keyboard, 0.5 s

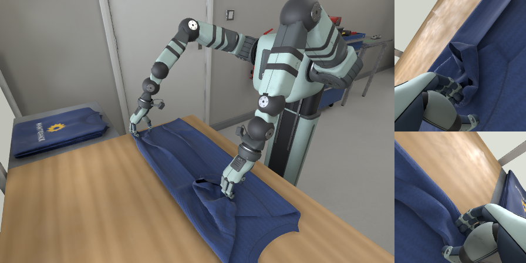R -228 491 794, 19 98 10, -86 22 -46, 38, tips 13 14 104, 18 65 105, 3 65 105, -10 65 102. L 115 489 477, 17 98 11, 81 -21 54, 39, tips 13 -14 104, 18 -65 106, 3 -65 106, -10 -65 102. Base. Camera 517, 0 52 85, 100 0 0

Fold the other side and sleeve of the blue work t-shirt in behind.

R> d21 f1 w20 L> d24 f1 w14
